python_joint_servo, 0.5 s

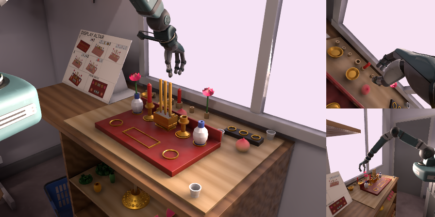R joints 10 50 85 8 0, 727 -98 188, 0 0 -100, 99 -17 0, 31, tips 15 24 125, 24 69 126, 6 70 126. Torso joints 828. Base. Camera -196 -553 509, 80 43 -42, 48 -88 1
arm.servo_j([0.169, 0.872, 1.489, 0.133, -0.003])
arm.gripper.move(0.031)
arm.move_thumb(0.015, 0.024, 0.125)
arm.move_index(0.024, 0.069, 0.126)
arm.move_middle(0.006, 0.070, 0.126)
torso.move(0.828)
base.move(0.000, 0.000, 0.000)

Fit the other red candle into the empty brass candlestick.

arm.servo_j([0.143, 1.189, 1.058, 0.249, 0.006])
arm.move_thumb(0.015, 0.023, 0.125)
